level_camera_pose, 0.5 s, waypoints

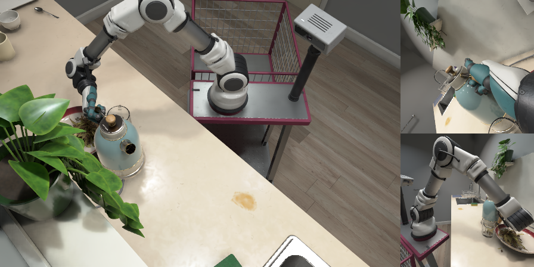R -240 902 637, 91 11 -41, -41 -2 -91, 0, tips 55 99 78, 23 45 77, 6 35 60, -12 45 66. Camera 1099, 4 84 54, 100 -5 0
R440725409591511459459498409000t500500500i500500500m500500500r500500500

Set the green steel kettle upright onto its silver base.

R435727409580527447443506418000t509496502i500525523m499540547r499523535
